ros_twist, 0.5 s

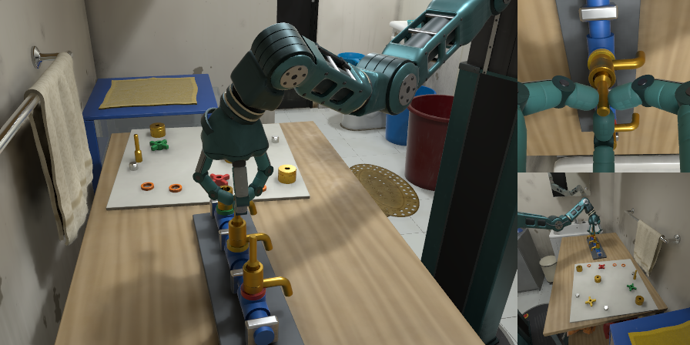R 674 68 130, -1 2 -100, -62 78 2, 10, tips 0 -14 135, 12 7 136, -12 7 136. Base. Camera 968 602 504, -47 -75 -46, -85 53 0

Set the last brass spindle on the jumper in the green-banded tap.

twist: {linear: {x: -0.001, y: -0.009, z: 0.046}, angular: {x: 0.00, y: 0.00, z: 0.00}}
gripper: {position: 0.022}
thumb: {thumb_x: 0.000, thumb_y: -0.008, thumb_z: 0.002}
index: {index_x: 0.008, index_y: 0.004, index_z: -0.001}
middle: {middle_x: -0.008, middle_y: 0.004, middle_z: -0.001}
cmd_vel: {linear: {x: 0.000, y: 0.000}, angular: {z: 0.000}}
